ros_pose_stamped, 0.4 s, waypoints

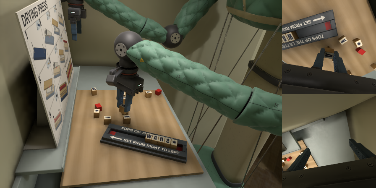R 852 -122 215, 0 0 -100, 0 -100 0, 110. L 629 294 98, 1 0 -100, 70 -71 0, 25. Camera 663 857 487, -13 -85 -51, -99 9 11
right_pose: {position: {x: 0.8518, y: -0.1215, z: 0.2147}, orientation: {x: 1.000, y: 0.000, z: -0.001, w: 0.001}}
right_gripper: {position: 0.1100}
left_pose: {position: {x: 0.6288, y: 0.2943, z: 0.0982}, orientation: {x: -0.925, y: -0.380, z: -0.005, w: 0.000}}
left_gripper: {position: 0.0248}

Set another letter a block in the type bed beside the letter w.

right_pose: {position: {x: 0.8521, y: -0.1223, z: 0.2144}, orientation: {x: 1.000, y: 0.000, z: 0.000, w: 0.001}}
left_pose: {position: {x: 0.5982, y: 0.3410, z: 0.0950}, orientation: {x: -0.996, y: -0.094, z: 0.000, w: -0.003}}
left_gripper: {position: 0.0008}
